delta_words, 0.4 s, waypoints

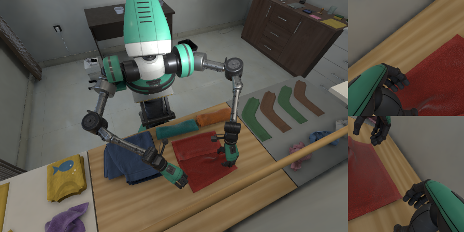R 30 858 257, 17 98 -5, 88 -18 -45, 49, tips 15 15 125, 21 79 125, 4 78 125, -12 79 122, -28 81 109. L 268 855 363, -18 96 20, -35 -26 90, 48, tips 15 -15 124, 21 -78 125, 4 -79 126, -12 -79 121, -28 -81 110. Base. Camera 1738, 1 80 61, 100 -1 0

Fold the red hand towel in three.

R right 73 down 17 near 22 tipaway 7 cw 26 tipleft 4 open 1t500499500i500500500m500501500r500500500l500500500 L right 53 down 21 near 22 tipnear 9 ccw 3 tipright 4 close 1t500501500i500500500m500500500r500500500 B500500500
